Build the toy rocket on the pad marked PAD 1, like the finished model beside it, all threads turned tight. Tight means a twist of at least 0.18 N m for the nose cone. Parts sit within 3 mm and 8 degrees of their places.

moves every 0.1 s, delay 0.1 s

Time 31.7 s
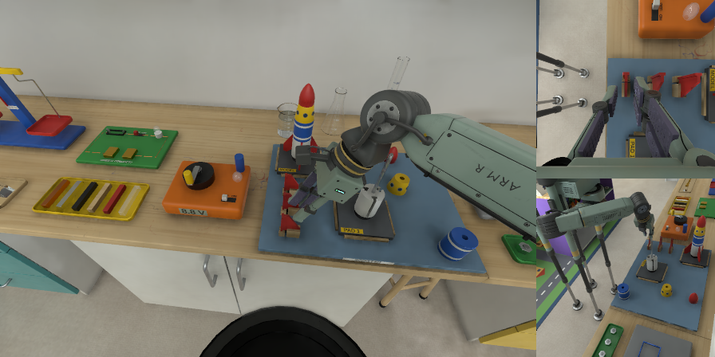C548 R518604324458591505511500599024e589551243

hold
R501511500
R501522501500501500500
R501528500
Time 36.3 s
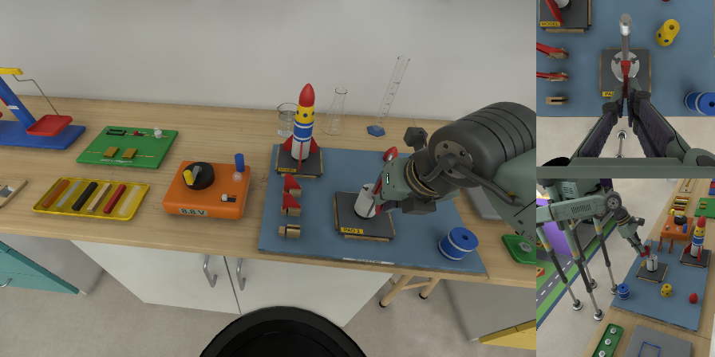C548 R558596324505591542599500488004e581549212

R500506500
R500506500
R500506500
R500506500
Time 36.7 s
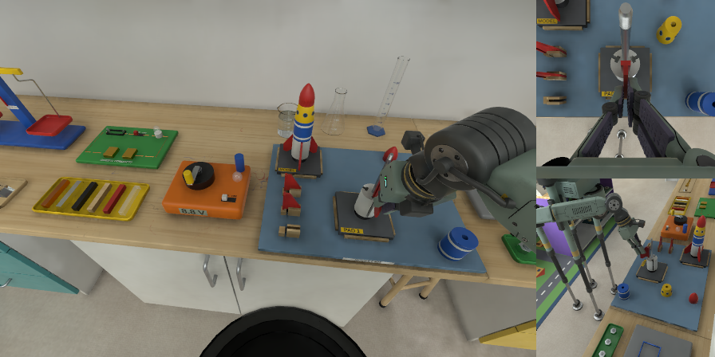C548 R558599324506591541599500488004e581549212

hold
hold
hold
R500507500
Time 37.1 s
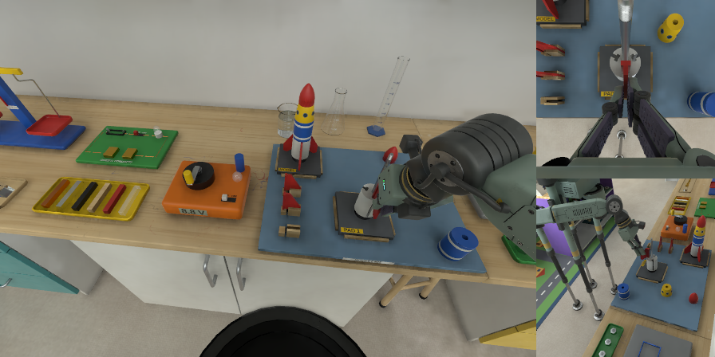C548 R558600324505591541599500488004e581549212

R500515500499500500500
R500521500
R500522500
R500520499
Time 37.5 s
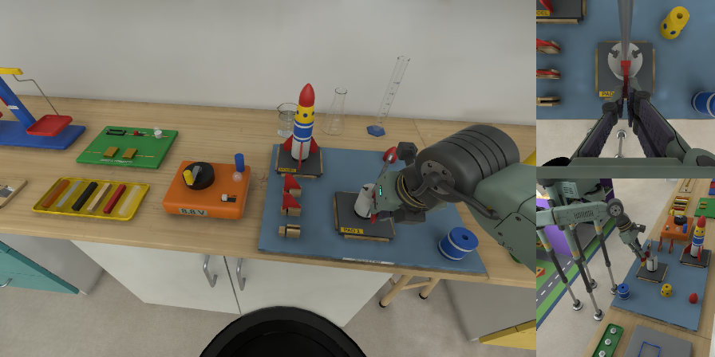C548 R558607324505591540599500488004e582552213

R500518500
R500513500
R500508500
R500504500
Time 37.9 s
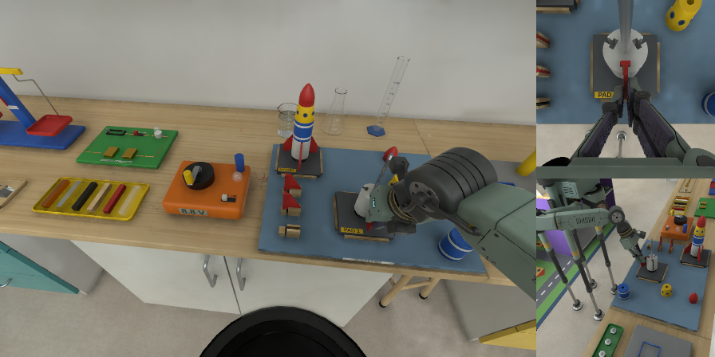C548 R558613324505591541599499488004e583554213

hold
hold
R500501500500500501518
hold
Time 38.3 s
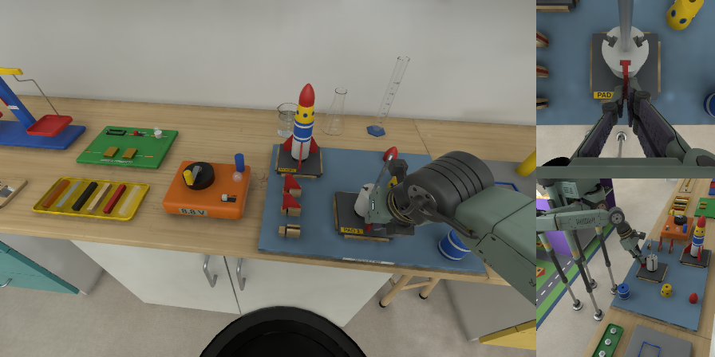C548 R558614324505591541599500488004e583554212

hold
hold
hold
hold
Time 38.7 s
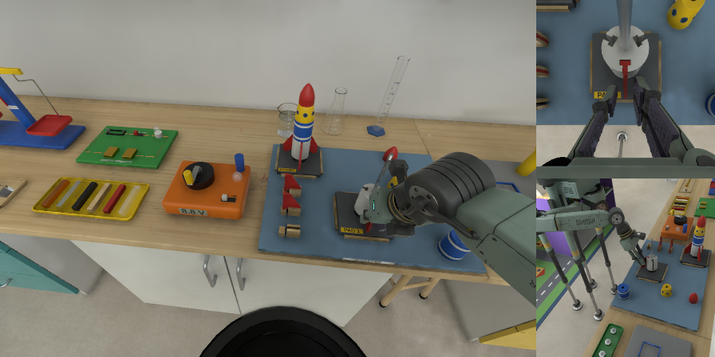C548 R558614324505591541599500488024e583555212

R499495498
R499487494500499500500
R497479490500494499500
R492477488499485500500
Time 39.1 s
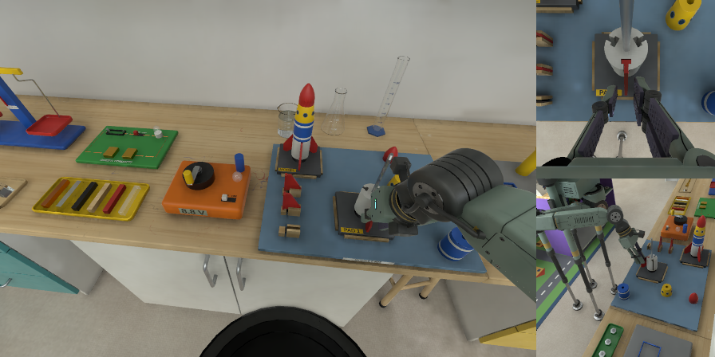C548 R557609321504591541600500491024e581554210

R486480491499477500500
R482487497500471500500
R477494505500468501500
R474498511500466501500
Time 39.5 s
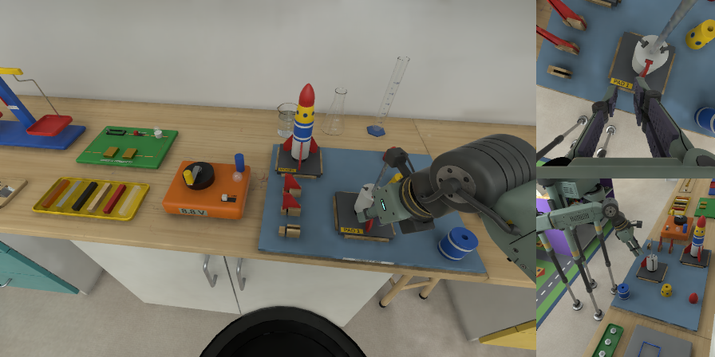C548 R550603320489591539596500528024e583560210

R471500516500466500500
R470501519500468500500
R469501520500468500500
R469501521500468501500
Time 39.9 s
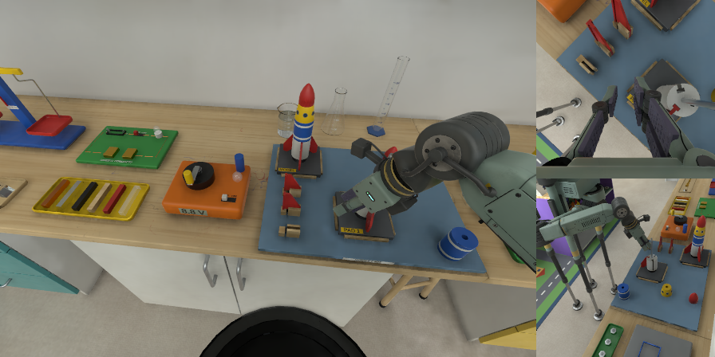C548 R538603327472591529572500569024e590565228

R470502521501468501500
R470503520501468501500
R473503518500470500500
R477504515500473500500
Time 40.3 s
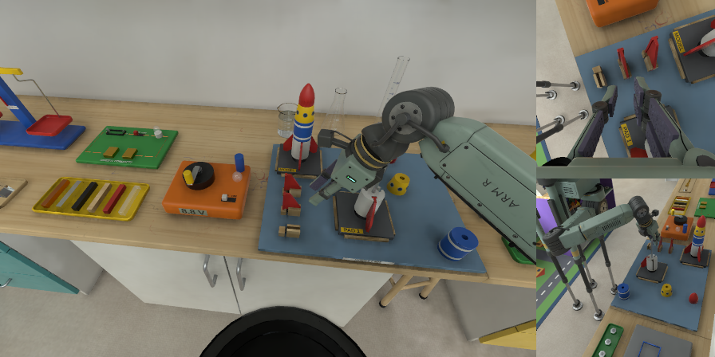C548 R526604335461591514535501594024e593569250

R482506511500478500500
R489507506500485501500
R494506503501492500500
R498503501501497500500
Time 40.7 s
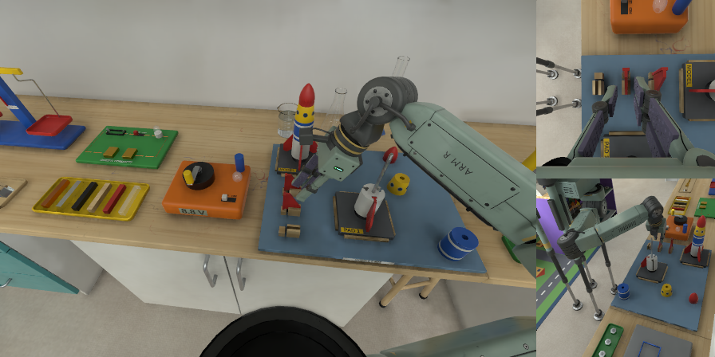C548 R521607339458591504511501599024e592572261

hold
hold
hold
hold
R500508500500501500500
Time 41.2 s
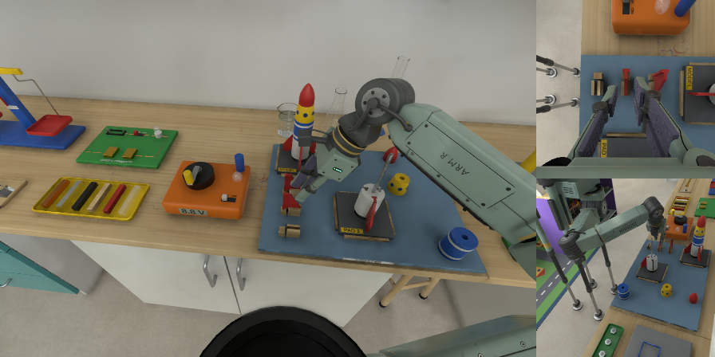C548 R520607339458591504511500599024e592572261

R500517500
R500522500499501500500
R500521500
R500517500
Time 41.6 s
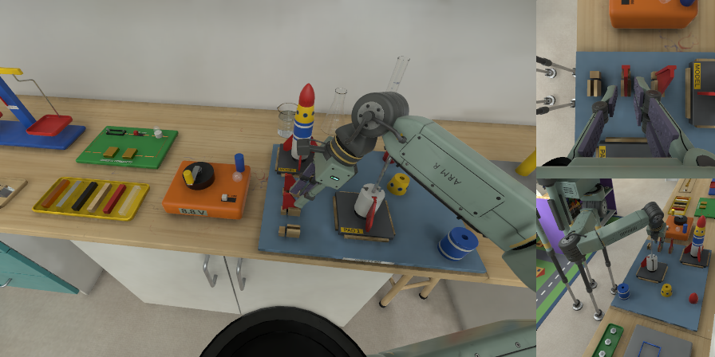C548 R520614339458591504512501599024e592575260

R500513499
hold
R500502500
hold
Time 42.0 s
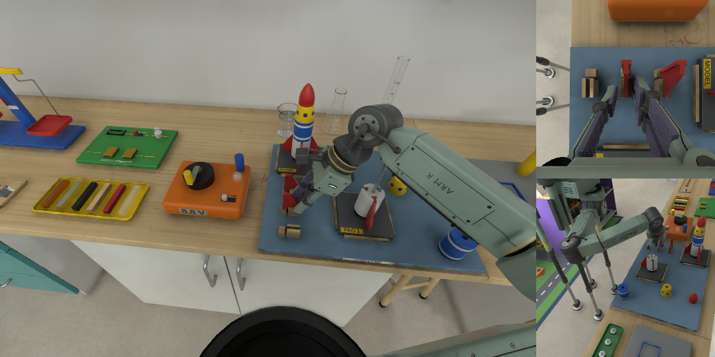C548 R520618339458591504512501599024e592577260

hold
R500500500500500500476
hold
hold
hold
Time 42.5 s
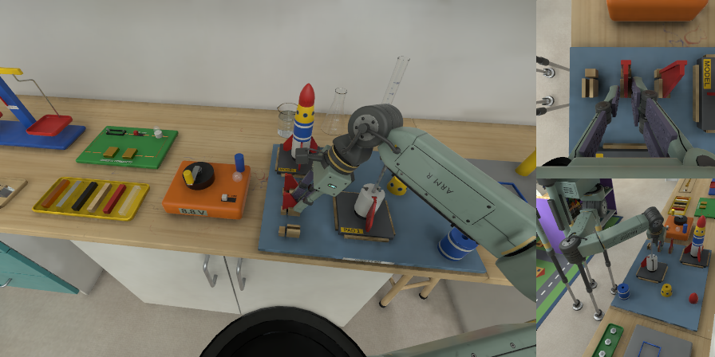C548 R520618339458591504512501599010e592577260

hold
hold
hold
hold
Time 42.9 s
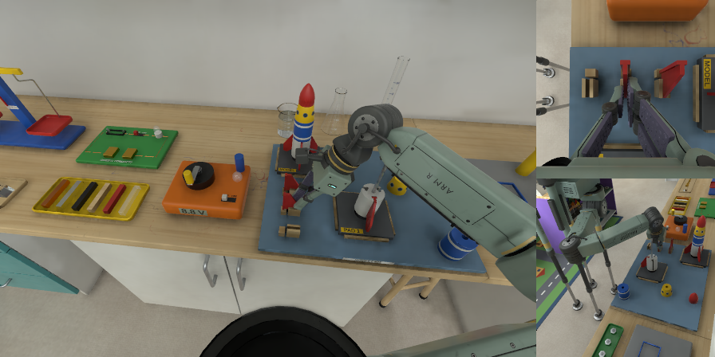C548 R520618339458591504512501599004e592577260

R500495500
R500486500
R501479500
R501476501
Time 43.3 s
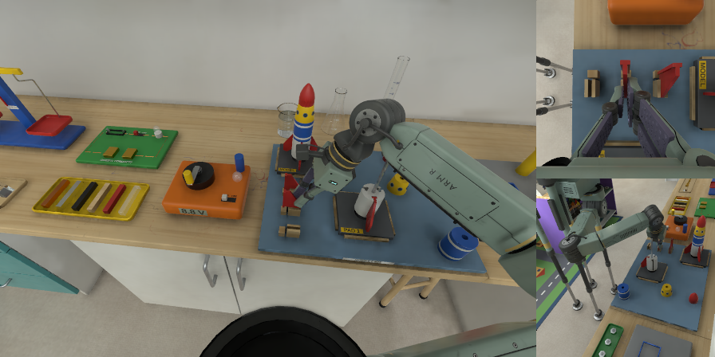C548 R520613339458591504512501599004e592575260

R505477508500498500500
R514479519500494499500
R525481529500490499500
R536482534500487499500
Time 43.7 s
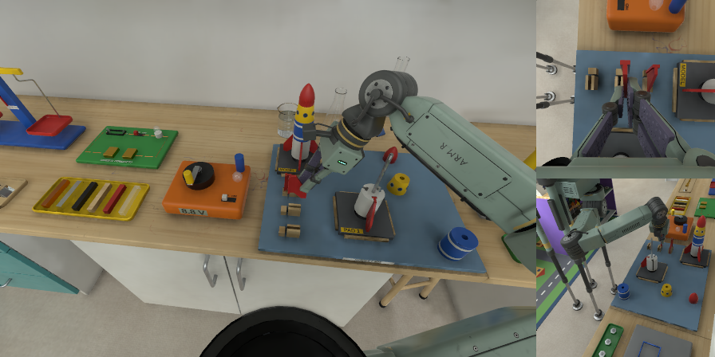C548 R526604346459591501504501600004e591571267

R544483530501486499500
R550484522501485499500e494490517
R553485509501484499500e496477503
R556485497500484499500e496463492
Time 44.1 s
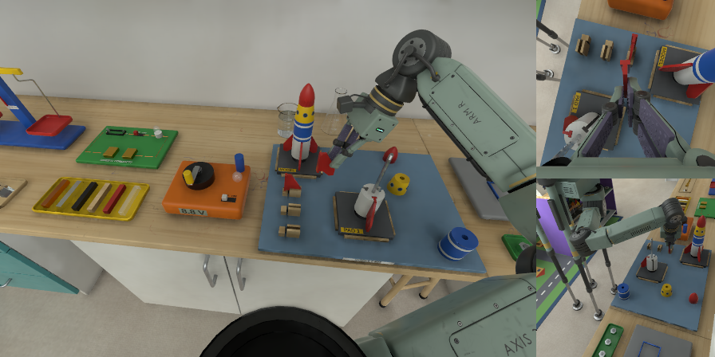C548 R546597354459591493483500598004e588566274

R555487485500486500500e498463482
R551489477500488500500e500474479
R541494475500490500500e500480479
R532499476500492500500e501488481
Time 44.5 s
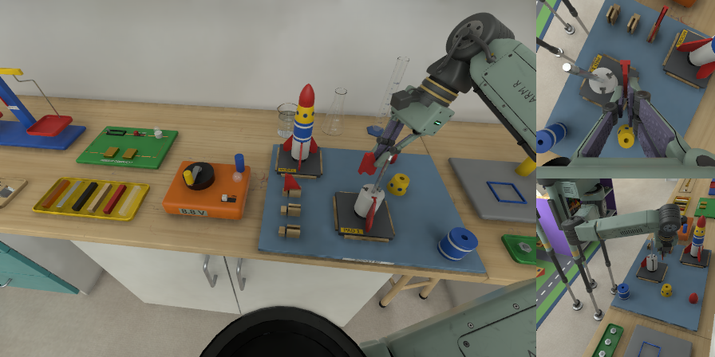C548 R566593346461591486466500594004e588554266

R520505483500495500500e502497487
R510511491e503505493
R503511497499499500500e502506498
R500506500e500501500
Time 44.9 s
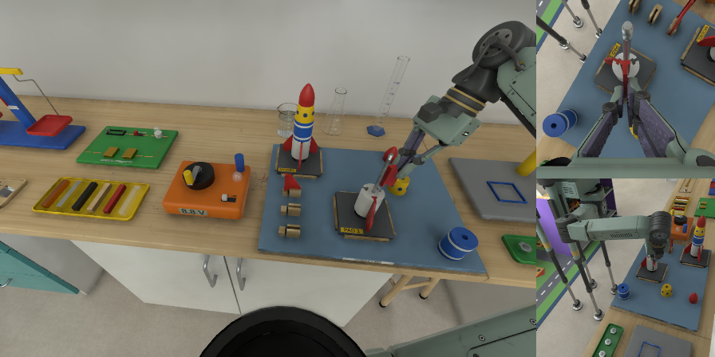C548 R572596342461591484461500592004e589554262

hold
hold
hold
R500502501499499500500
R499505502498499500500
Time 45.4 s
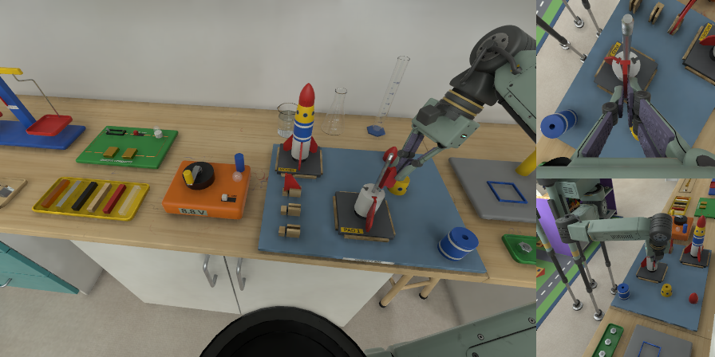C548 R572596342461591484461500592004e588554263

R499507502
R500507501
R500506500
R500505500
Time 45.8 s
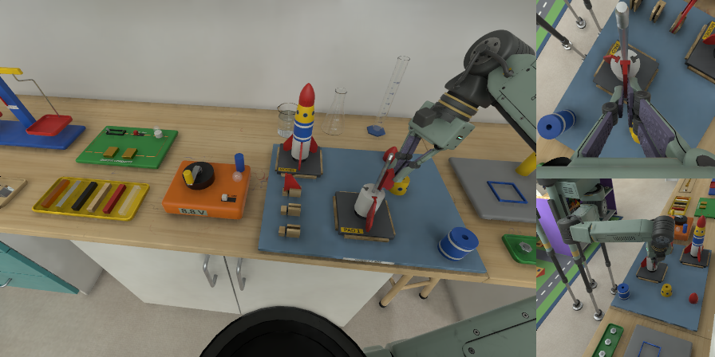C548 R572599342461590482460502592004e589555264

R500504500
R500503500500500499500
hold
hold
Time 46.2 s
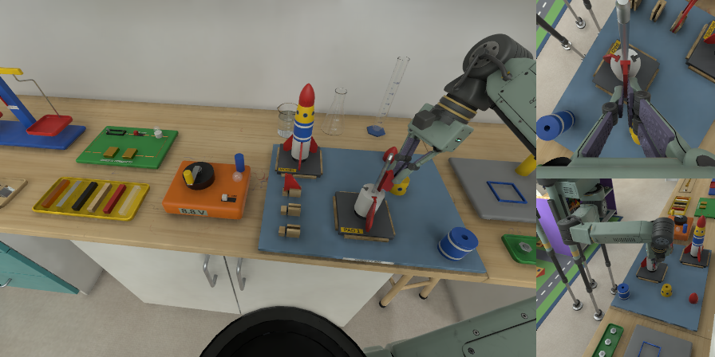C548 R572599342461590482460502592004e589555264

R500500499
R500497499
R500497499500501499500
R500499500
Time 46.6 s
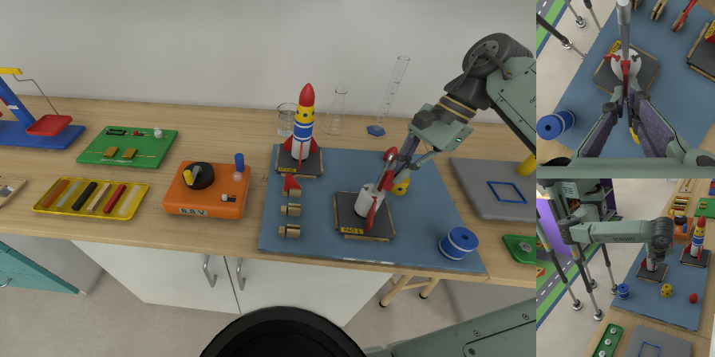C548 R572598342462591482460502592004e589554264

R501503500
R500505500
R500504500
hold
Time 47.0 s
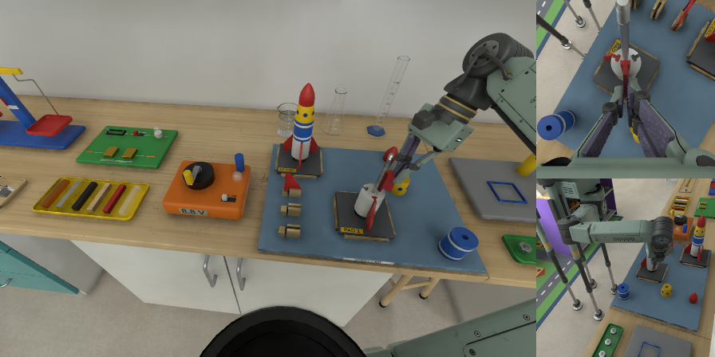C548 R572600342462591482461502592004e589555263

hold
hold
R500507500500499499500
R500515501
R500521501
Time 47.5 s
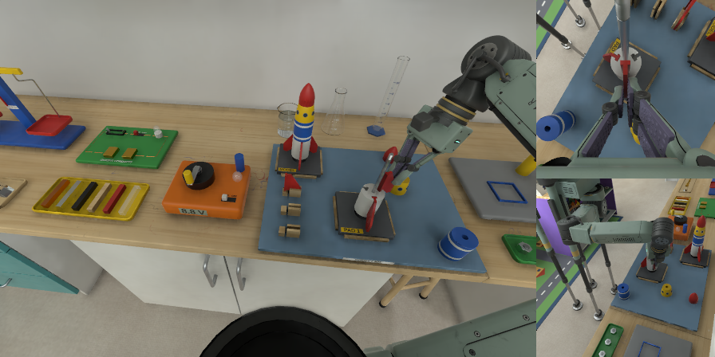C548 R572602342463591482461502592004e589556264

R500522500
R500521500
R500518500
R500513500
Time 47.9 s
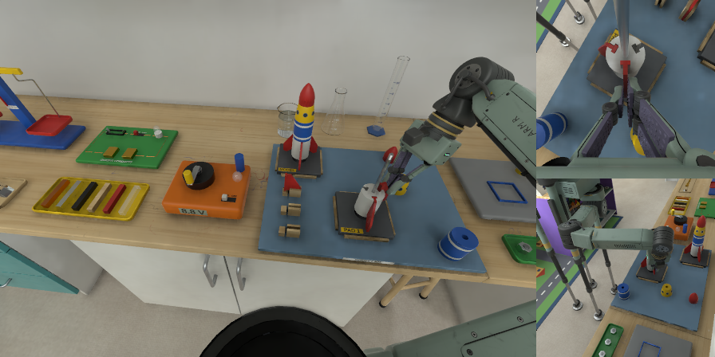C548 R572610342463591481460503592004e590561263

R500509500
hold
hold
hold
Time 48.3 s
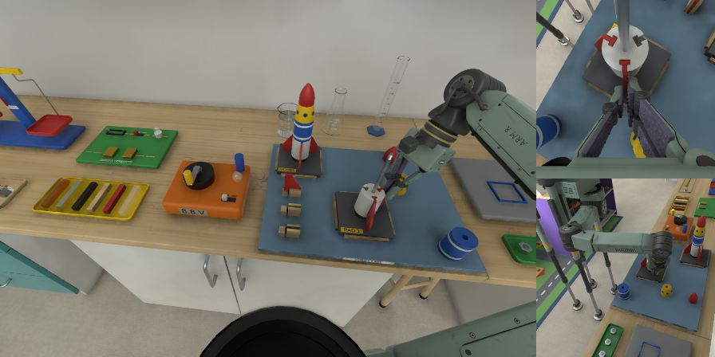C548 R572613342463591482460502592004e590562263

R500501500500500499518
hold
hold
hold
hold
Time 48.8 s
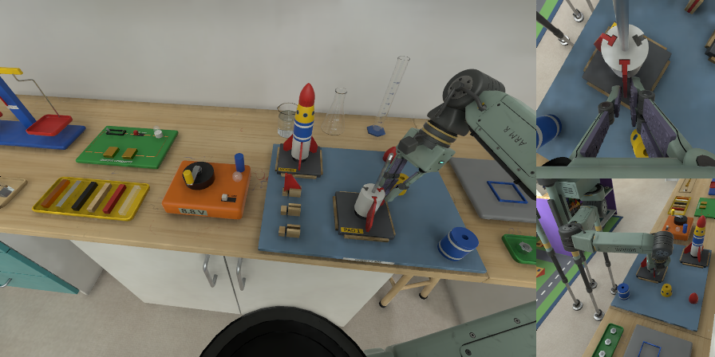C548 R572614342464591482460503592020e590562263

hold
R501495501
R504487503
R502478510500502500500
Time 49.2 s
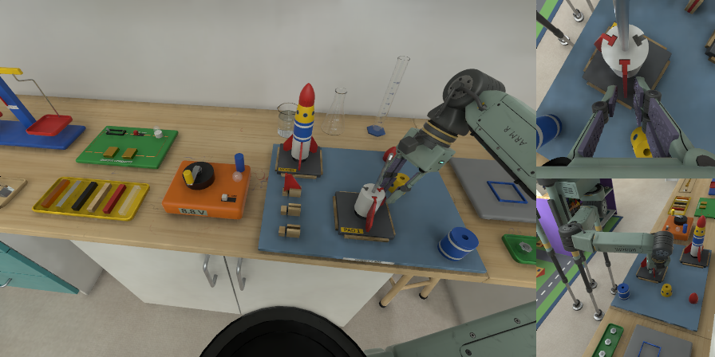C548 R572612342464591482460503592024e590561264

R493473520500506500500
R477476526501510500500
R460483526501513500500e493486514
R448491520501515500500e495488507
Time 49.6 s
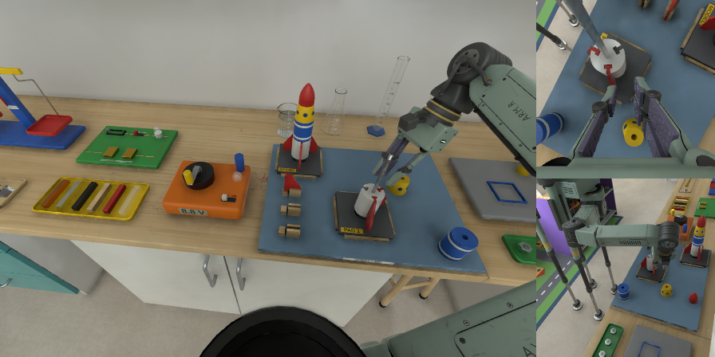C548 R567603351462591486470502595024e587556270

R442498512501515501500e498492499
R441503504501515502500e500494495
R440505498501516502500
R443505496501515502500
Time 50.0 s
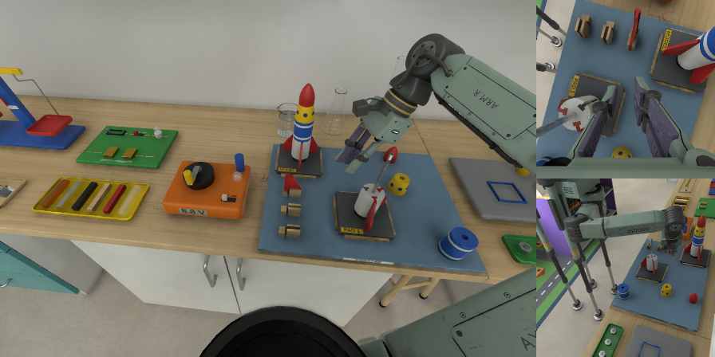C548 R543602355459591495491501600024e586552270

R450506496501513501500
R462508497501510501500
R474510498501507501500
R488508499
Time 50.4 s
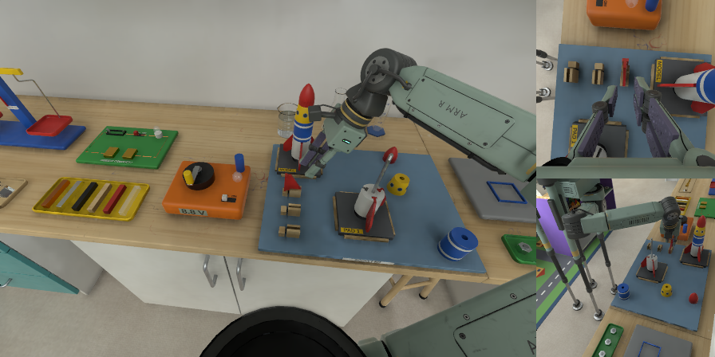C548 R524605354459591503508500600024e586550269

R496505500500501501500
hold
R500500500
hold
